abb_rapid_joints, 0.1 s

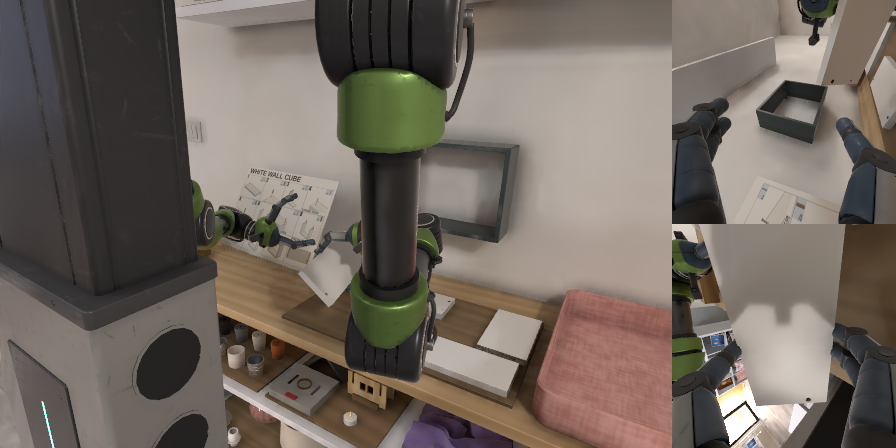R joints -16 4 97 82 -84 96, 457 95 919, -3 68 -73, 18 -71 -68, 93, tips 0 -54 145, 12 56 146, -12 56 146. L joints 35 22 58 70 -104 -106, 567 288 971, 26 -88 40, 13 -38 -91, 119, tips 0 68 145, 12 -67 147, -12 -67 147. Torso joints 633. Base. Camera -293 -414 1314, 79 54 -30, 57 -82 1
T_ROB_R: MoveAbsJ [-15.8,4.5,96.9,81.6,-84.1,96.3], vmax, fine, tool0;
T_ROB_R: g_MoveTo 93.0;
T_ROB_R: Set_thumb [0.0,-54.3,145.2];
T_ROB_R: Set_index [11.5,55.8,146.4];
T_ROB_R: Set_middle [-11.5,55.8,146.4];
T_ROB_L: MoveAbsJ [34.7,22.4,57.8,70.5,-103.9,-106.0], vmax, fine, tool0;
T_ROB_L: g_MoveTo 118.6;
T_ROB_L: Set_thumb [0.0,68.3,145.2];
T_ROB_L: Set_index [11.5,-67.3,146.6];
T_ROB_L: Set_middle [-11.5,-67.3,146.6];
Set_torso [633.1];
Set_base [0.0,0.0,0.0];

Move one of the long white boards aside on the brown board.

T_ROB_R: MoveAbsJ [-23.0,8.0,95.6,66.2,-91.1,94.6], vmax, fine, tool0;
T_ROB_R: g_MoveTo 78.2;
T_ROB_R: Set_thumb [0.0,-11.3,138.4];
T_ROB_R: Set_index [11.5,18.7,143.4];
T_ROB_R: Set_middle [-11.5,18.7,143.4];
T_ROB_L: g_MoveTo 118.7;
T_ROB_L: Set_thumb [0.0,69.2,145.5];
Set_base [0.0,-0.1,0.0];
